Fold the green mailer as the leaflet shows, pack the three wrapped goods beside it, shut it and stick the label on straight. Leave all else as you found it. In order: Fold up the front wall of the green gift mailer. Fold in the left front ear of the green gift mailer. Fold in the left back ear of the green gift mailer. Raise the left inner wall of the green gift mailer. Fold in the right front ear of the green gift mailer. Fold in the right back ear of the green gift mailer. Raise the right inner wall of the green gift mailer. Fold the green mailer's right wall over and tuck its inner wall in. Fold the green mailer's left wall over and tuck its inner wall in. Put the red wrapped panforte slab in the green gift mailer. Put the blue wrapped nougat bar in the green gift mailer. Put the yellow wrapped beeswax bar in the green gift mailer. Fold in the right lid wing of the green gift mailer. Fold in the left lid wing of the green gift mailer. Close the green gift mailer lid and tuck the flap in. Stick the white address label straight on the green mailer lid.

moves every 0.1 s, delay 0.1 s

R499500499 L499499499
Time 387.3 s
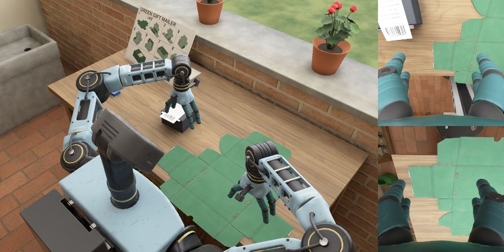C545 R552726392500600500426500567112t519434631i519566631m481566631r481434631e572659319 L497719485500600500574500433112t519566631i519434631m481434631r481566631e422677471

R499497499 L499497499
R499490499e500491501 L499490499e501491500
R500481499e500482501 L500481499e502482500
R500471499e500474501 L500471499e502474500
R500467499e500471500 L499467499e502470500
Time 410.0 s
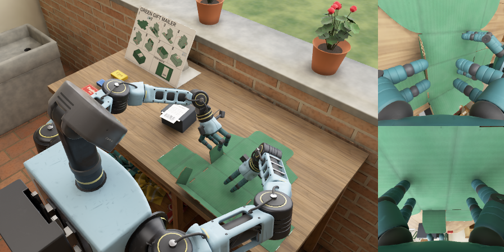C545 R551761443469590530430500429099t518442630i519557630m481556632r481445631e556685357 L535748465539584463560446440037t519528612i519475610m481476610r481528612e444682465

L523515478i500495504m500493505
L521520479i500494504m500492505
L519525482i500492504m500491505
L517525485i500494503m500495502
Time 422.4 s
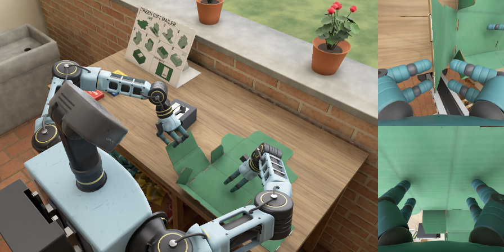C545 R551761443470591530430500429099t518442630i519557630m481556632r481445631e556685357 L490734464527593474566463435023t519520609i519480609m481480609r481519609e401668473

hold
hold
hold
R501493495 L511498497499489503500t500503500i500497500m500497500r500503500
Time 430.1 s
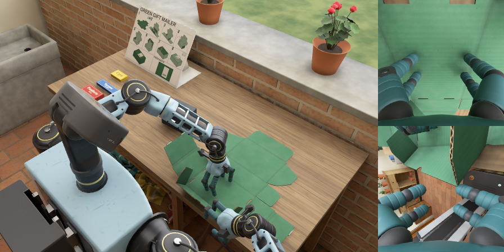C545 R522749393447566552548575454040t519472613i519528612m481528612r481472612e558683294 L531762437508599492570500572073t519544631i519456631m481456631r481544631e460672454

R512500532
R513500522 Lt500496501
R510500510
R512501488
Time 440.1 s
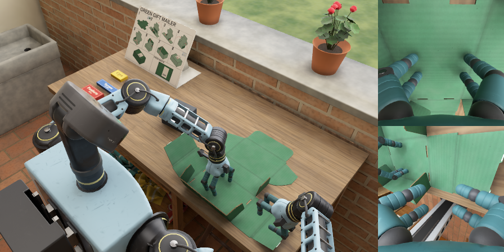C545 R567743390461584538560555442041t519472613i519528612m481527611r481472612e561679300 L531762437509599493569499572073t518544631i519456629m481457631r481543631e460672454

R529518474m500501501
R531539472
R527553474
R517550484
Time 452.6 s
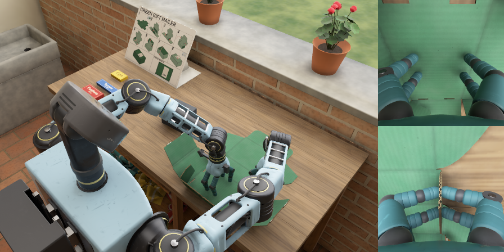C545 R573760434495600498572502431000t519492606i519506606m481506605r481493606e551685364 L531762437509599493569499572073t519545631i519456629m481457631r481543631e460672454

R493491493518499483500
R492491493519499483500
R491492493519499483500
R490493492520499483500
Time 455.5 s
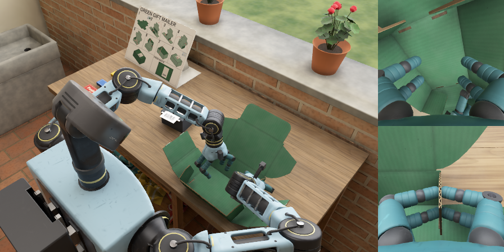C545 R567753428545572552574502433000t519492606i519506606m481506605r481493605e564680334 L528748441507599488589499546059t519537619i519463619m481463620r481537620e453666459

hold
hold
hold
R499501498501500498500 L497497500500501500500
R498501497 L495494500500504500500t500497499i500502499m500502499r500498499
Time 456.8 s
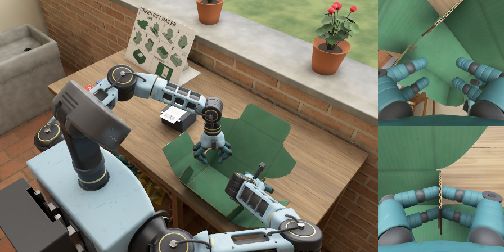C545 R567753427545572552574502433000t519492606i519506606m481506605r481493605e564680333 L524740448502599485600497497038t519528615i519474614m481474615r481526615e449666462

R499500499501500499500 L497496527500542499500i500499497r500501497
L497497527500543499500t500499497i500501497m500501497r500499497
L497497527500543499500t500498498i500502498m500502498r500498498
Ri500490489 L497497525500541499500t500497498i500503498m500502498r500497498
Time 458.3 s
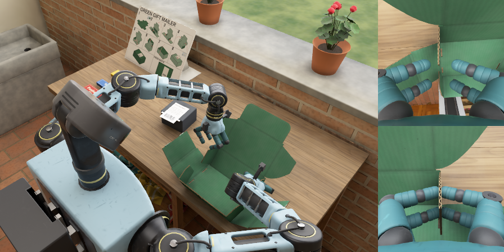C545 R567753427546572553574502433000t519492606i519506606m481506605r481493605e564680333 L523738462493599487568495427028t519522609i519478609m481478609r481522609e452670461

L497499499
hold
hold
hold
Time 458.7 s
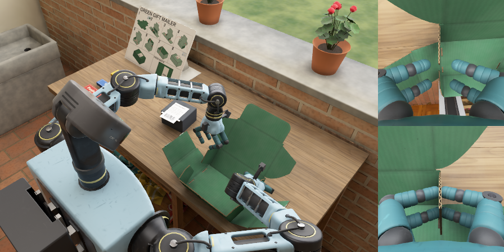C545 R567753427546572553574502433000t519492606i519506606m481506605r481493605e564680333 L523738462493599487569495427028t519522609i519478609m481478609r481522609e451670461

L501508502500500501500t500499499i500502499m500502499r500498499
L504517505499499502500t500497498i500505497m500506497r500494497
L505525506498499502500t500498500i500503499m500503499r500497499
R499500500 L505529505t500495498i500507496m500507496r500493496
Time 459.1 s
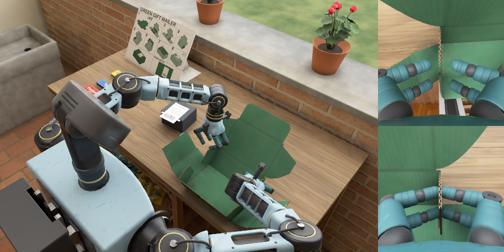C545 R567753427546572553574502433000t519492606i519506606m481506605r481493605e564680333 L524742464491599486569495428022t519520608i519481607m481481608r481518608e454673459

L502529502499499501500t500496501i500503501m500503501r500497501
L500527500t500498499i500503499m500503499r500497499
L498519498500500500500t500495497i500508496m500508496r500492496
L498511498t500499500i500502500m500502500r500498500
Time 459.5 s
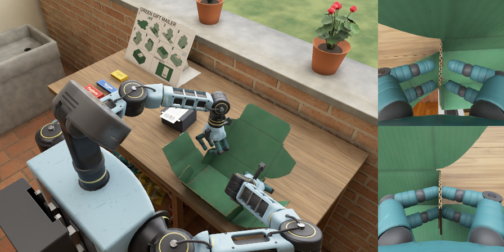C545 R567753427546572553574502433000t519492606i519506606m481506605r481493605e564680333 L524751464490598484570495428011t519514606i519488605m481488605r481512605e457678457

Lt500496499i500505498m500505498r500495498
Lt500501502i500498503m500498503r500502503
Lt500498500i500503500m500503500r500497500
Rm500492495 Lt500501501i500499502m500499502r500501502
Lt500497498i500504498m500505498r500495498
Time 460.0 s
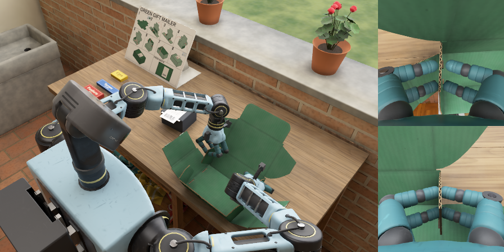C545 R567753427546572553574502433000t519492606i519506606m481506605r481493605e564680333 L524752464491598484569495428008t519513607i519489606m481489606r481510606e456678457

Lt500500501i500500501m500500501r500500501
Lt500496498i500506497m500506497r500494497
Lt500501502i500499502m500500502r500501502
Lt500497499i500505498m500505498r500495498
Lt500497498i500505497m500506496r500494496
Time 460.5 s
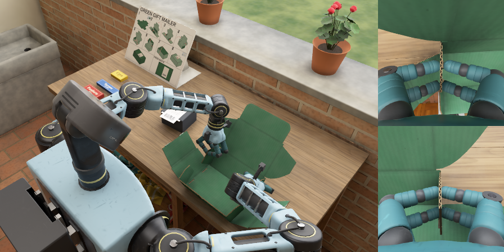C545 R567753427546572553574502433000t519492606i519506606m481506605r481493605e564680333 L524751464491598484569495428004t519511607i519492606m481492607r481508607e456678457

Lt500494495i500510493m500510492r500490492
Lt500494495i500510492m500511491r500489491
Lr500489491
Lt500496498
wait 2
Rt500503498i500494495m500496498r500505497 Lt500496497
Rt500500501i500500501m500499500r500499500
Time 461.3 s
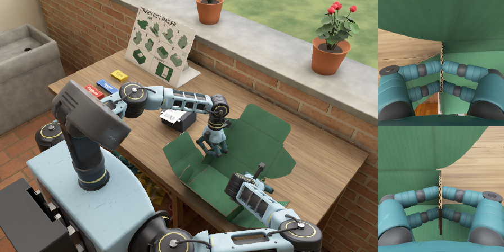C545 R567753427546572553574502433000t519492606i519506606m481506605r481493605e564680333 L524752464491598484570495428000t519508605i519494605m481494606r481507606e456678457

Rt500498500i500502500m500502500r500498500
Rm500502500r500498500
Rt500499499i500501499
hold
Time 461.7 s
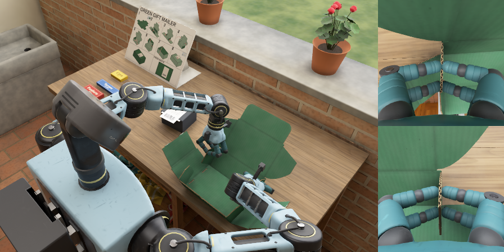C545 R567754427546571553574502433002t519490606i519508606m481508605r481490606e564680333 L524752464491598484570495428000t519508605i519494605m481494605r481507605e456679457

Rt500497500i500503500m500503500r500497500
Ri500504500m500504500r500498500 Li500509492
Rt500498500i500503500m500503500
Rt500498501i500503501m500503501r500498501
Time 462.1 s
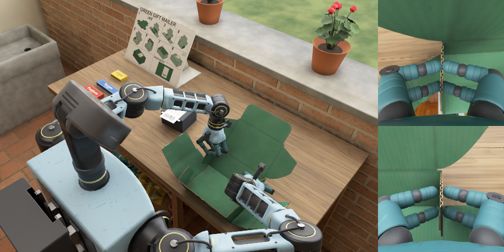C545 R567754427546571553574502433008t519488606i519511606m481511605r481488606e564680333 L524751464490598484569495428000t519508605i519494605m481494605r481507605e457678457

Rt500495502i500506502m500505502r500495502
Rt500495503m500505503r500495503
Ri500504502m500504503r500495503
Rm500503502
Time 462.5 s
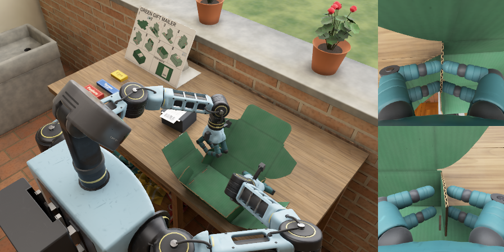C545 R567754427546571553574502433018t519483609i519517608m481516608r481483609e564680333 L524751464490598484569495428000t519508605i519494605m481494605r481507605e457678457

R494491493i500501501
R485476481500501501500 Lr500489492
R479461468500505506500t500498500i500503500m500502500r500498500 L498499498505498498500
R479453458501512515500 L496499493512494495500
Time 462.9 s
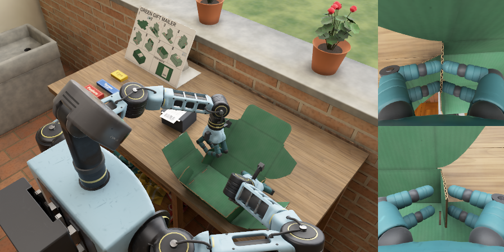C545 R564748423546572553573503432019t519482609i519518609m481518609r481482609e565678329 L524752464491598485570495428000t519508605i519494605m481494605r481507605e456678457

R484450451501519523500t500497500i500504500m500503500r500497500e502487468 L494499489519490492500e483474514
R488450448502525529500e495480445 L493500486523488490500m500509493r500490493
R492453446502528533500t500496500i500504500m500504500r500496500e491483441 L492500485523486488500
R495458446502529536500 L493501485523485488500
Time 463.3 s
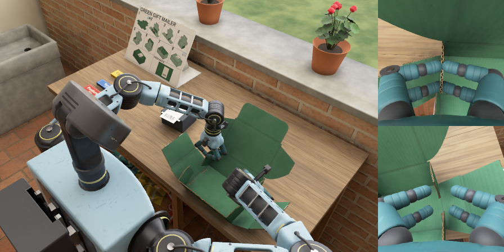C545 R559732405534583544548525416028t519478609i519522609m481522609r481478609e564672312 L523751461501600509579505439000t519508606i519494606m481494605r481507605e451670461

R500468448502529536500t500496501i500504501m500505501r500496501 L493503485522485487500i500509491
R505481453502529535500 L494504486522485486500
R510492458502527533500t500497502i500503502m500504502r500496502 L494505486522484485500
R513502462501526531500 L495505487521484484500
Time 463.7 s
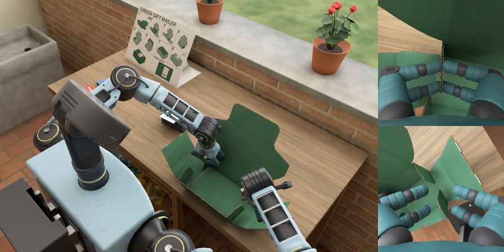C545 R560726392516591539514537408034t519475610i519525610m481525610r481475610e559672294 L522752457510595530588506452000t519508606i519495606m481494605r481507605e452662459

R516508464501525530500t500497503i500503503m500503503r500497503 L495506489517486486500
R517511466501524529500t500498502m500502502r500498502 L496507493512491490500
R518512467502524528500t500495504i500506504m500505504r500495504 L497507496
R517513468502524528500 Lm500509494
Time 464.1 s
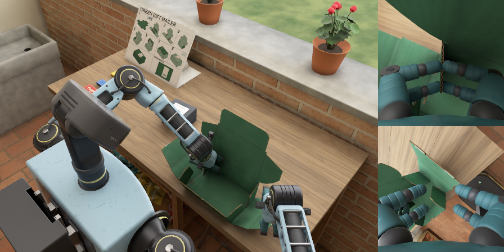C545 R565729381497592539477537410041t519471613i519529613m481529613r481472613e553674284 L521754455517587546593501463000t519508605i519495605m481494605r481507605e456661456

R516514470501523527500t500492506i500508506m500508506r500492506 Lr500490494
R515515473501521525500t500494503m500506504r500494504
R512517478501519522500t500493506i500507507m500507507r500493507
R508518484501516519500r500495505
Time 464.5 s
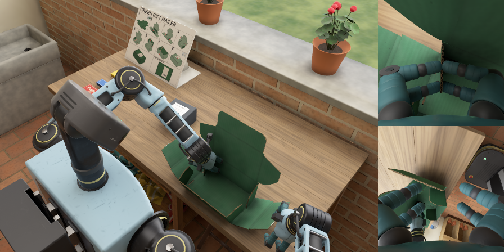C545 R570734372481588543448528420057t519463619i519537619m481537619r481464619e549676279 L521754454517587547593501464000t519508605i519494605m481494605r481507605e456661456

R504520491501514516500t500495508i500506508m500506508r500494508
R501521496501512514500t500497506m500504506r500496506
R499522499501510512500t500496508i500505508m500505508r500495508
R497522501501509511500t500497505
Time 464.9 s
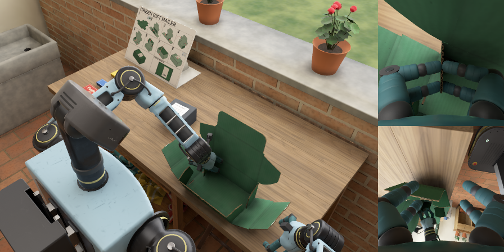C545 R571741370472583548432518429071t519456629i519544628m481544628r481456629e549676279 L521754454517587547593501464000t519508605i519494605m481494605r481507605e456661456

R496522503500509510500t500495503i500504504m500505504r500495504
R495523504500509510500t500497501
R489527510500508508500t500497501i500503501
R479533519501506506500t500498500
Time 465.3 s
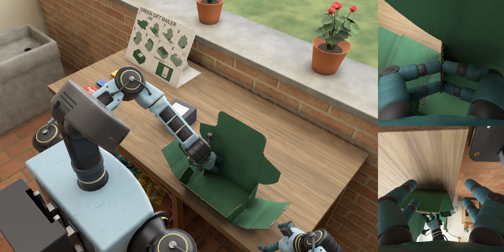C545 R569747371468580550425511435078t519453631i519547631m481548631r481452631e551677281 L521754454517587547593501464000t519508605i519494605m481494605r481507605e456661456

R476531521500504504500t500499500m500501500r500499500
R481521516
R489510509500501501500
hold
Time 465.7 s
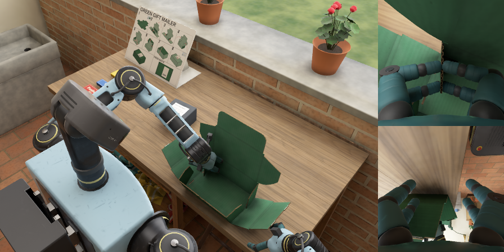C545 R563755376467579551422508438080t519452631i519548631m481548631r481452631e554678285 L521754454517587547593501464000t519508605i519495605m481494605r481507605e456661456

hold
R499500500
hold
R495498504t500499500i500502500m500502500r500498500
R488494510502501499500
R480490517503502499500t500497500i500503500m500503500r500497500
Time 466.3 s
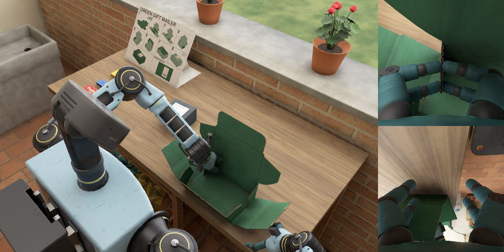C545 R562755377467579552422508438081t519451631i519549631m481549631r481451631e554678286 L521754454517587547593501464000t519508605i519495605m481494605r481507605e456661456

R476488520503503498500
R475489521504504499500t500496500i500504500m500504500r500496500
R478491520504504498500
R481492518504504498500t500496500i500504500m500504500r500495500
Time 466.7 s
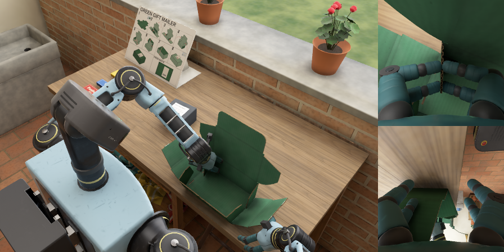C545 R556752383470578555420512441088t519448631i519552631m481552631r481448631e554678285 L521754454517587547593501464000t519508605i519495605m481494605r481507605e456661456

R483493518504503498500
R484494517504503498500t500497500i500504500m500504500r500495500
R485496516t500498500r500496500
R486497514502502499500t500497500i500504500m500503500r500494500
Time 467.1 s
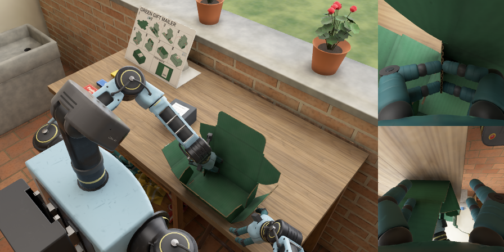C545 R551750388474576560418516444096t519444631i519556632m481556631r481443631e554678287 L521754454517587547593501464000t519508605i519495605m481494605r481507605e456661456

R487497514502502499500m500502500r500496499
R487498514t500498500m500502500r500496499
R487498517502501500500r500498499e509498513
R488498516502500501500t500502501i500498501m500497501r500503501
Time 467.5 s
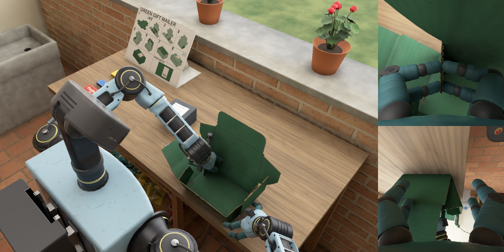C545 R547750393476575562417517446102t519441631i519559631m481559631r481438631e556679289 L521754454517587547593501464000t519508605i519495605m481494605r481507605e456661456

R493498513503500500500t500508501i500489502m500488502r500513503
R496498509503501500500t500515502i500478503m500477503r500523504
R499498506504501499500t500522501i500466500m500466500r500535502
R499497505504501499500t500516500i500474499m500473499
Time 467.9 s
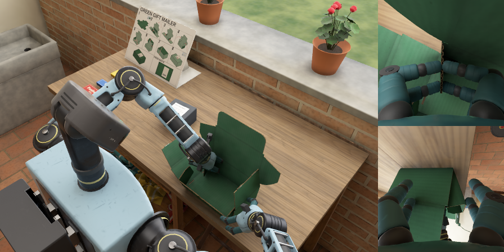C545 R545749397476573564417519447077t519452633i519545634m481546634r481451634e557678292 L521754454517587547593501464000t519508605i519495605m481494605r481507605e456661456

R500498504t500510500i500483498m500481498
R499498505504500499500t500487498i500520498m500518497r500487496
R499497505505500498500m500521496r500484495 Lr500490493
R500497506506500497500t500490498i500520498m500520495r500485495
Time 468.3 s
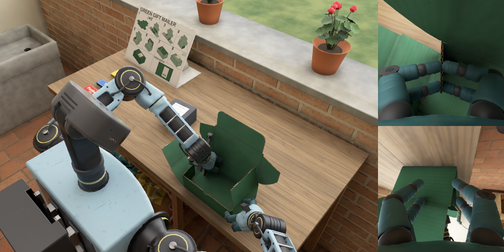C545 R545748398477570568417522449070t519454632i519540633m481545632r481455632e557679291 L521754455517587547593501464000t519508605i519494605m481494605r481507605e456661456

R501497504506499497500i500508498m500506498r500490496
R501497504506499497500t500502500i500498499m500495501r500504500
R501497504506500497500t500511500i500483499m500479501r500521501
R499497505506498497500t500517500i500473498m500469500r500531500
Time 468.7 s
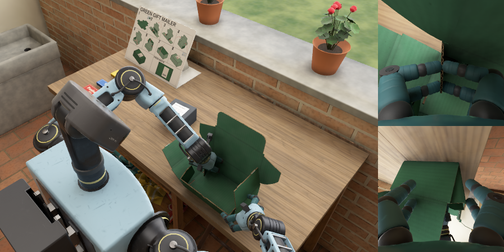C545 R546748399479567571418527450077t519453631i519546631m481551631r481449630e557679291 L521754454517587547593501464000t519508605i519495604m481494605r481507605e456661456

R497497505507494497500t500521498i500468495m500464496r500537496
R494498507505491497500t500496498i500509498m500503497r500497498
R491500510500489499500m500510497r500490498 Lt500497498r500489492
R488502513490490498500t500490499i500519501m500509500r500490500
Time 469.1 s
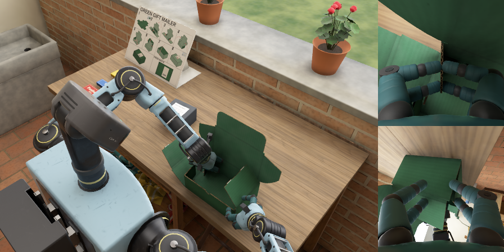C545 R546747400477563575421533448046t519465630i519528630m481535630r481466630e557679291 L521754455517587547593501464000t519508605i519494605m481494605r481507605e456661456

R488504513477494495500t500503499i500498499m500494500r500506499
R491505512470498490500t500511498i500484497m500482498r500519498e520482548
R495506509469502487500t500517497i500474494m500473495r500530495e517480550 Lm500509493
R498505506472503486500m500477494r500528494e514479549
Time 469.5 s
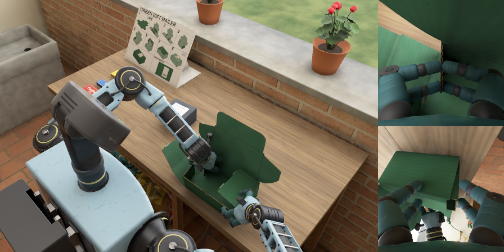C545 R543748403476578558426525437051t519464628i519531629m481533630r481463628e562676303 L521754455517587547593501464000t519508605i519494605m481494605r481507605e456661456

R499505505474503487500t499515497i500479493m500476493r500525493
R499506505472502486500i500484494m500481494
R498508504467502484500t499508495i500487492m500487493r500509495
R498511503465500485500t500508492i500491488m500489488r500505491 Lr500489491
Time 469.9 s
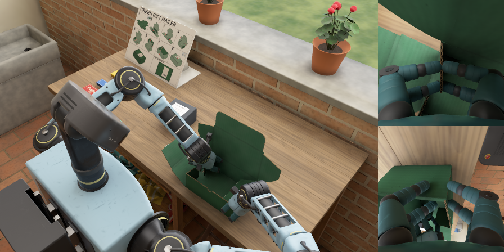C545 R543750404492595530427515433019t519478625i519513623m481515624r481491621e565670319 L521755455517587547594501465000t519508605i519494605m481494606r481507606e456661456

R499514502469496490500t500504485i500499485m500497484r500497487 Lm500510492
R501513501477495495500t500508481i500498482m500496480r500500483
R501510500486496498500t500505487i500502489m500500487r500496490 Lt500497499i500509493
Rt500514494i500492495m500490494r500506497
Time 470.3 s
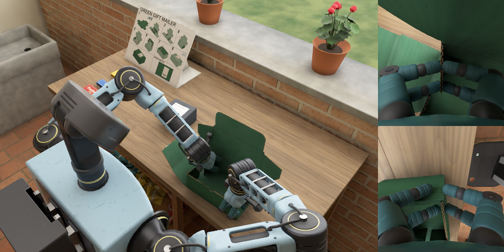C545 R543754404500600503430502428011t519484609i519510608m481513609r481491606e564668335 L521755455517587547593501464000t519508605i519494604m481494606r481507606e456661456

R499501499t500510500i500494500m500492499r500504502
Ri500495501m500493500r500503504
Rt500503500m500495499 L500501499
Ri500498500m500496499r500499503 Lr500488490
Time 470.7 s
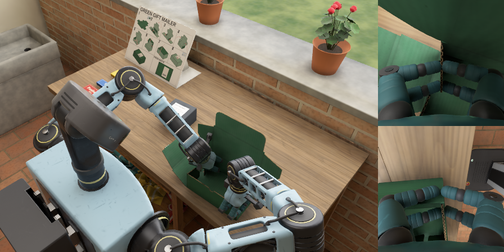C545 R543754403500600500431500427000t519491609i519508608m481511609r481495605e564668336 L521755455517587547593501464000t519508605i519494605m481494606r481507606e456661456

R502507501499497500500t500500501i500500501m500498500r500496504
R507516502500494501500t500491504i500510505m500507504r500487508
R508525501501493501500t500490500i500511500m500508500r500486503
R506530499501495502500t500481504i500520504m500517504r500480507 Lm500510491
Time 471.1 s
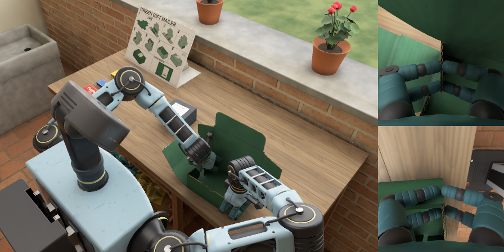C545 R544756403500600500434500425008t519488611i519512611m481514611r481491608e564670337 L521755455517587547593501464000t519508605i519494605m481494606r481507606e456661456

R504525494500497500500t500484503m500514502r500478505
R504516489497499496500t500485503r500480505 L498501500
R507511484494499493500t500490501r500480505 L497501502
R511509480491500491500t500493501r500481506e498495508 L496501503i500508494
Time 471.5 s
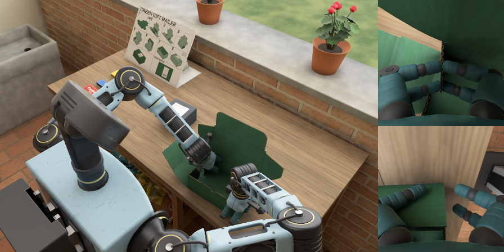C545 R545762402500600501436501423042t519471613i519528613m481528613r481477609e564672337 L520755455518587547593501464000t519508605i519495604m481494606r481507606e456661456

R510510481492500492500r500483506e499496505 L497502504
R508511483r500484505 Lt500495497r500490491
R504515487497501498500r500485503
R502518491499501501500t500495499
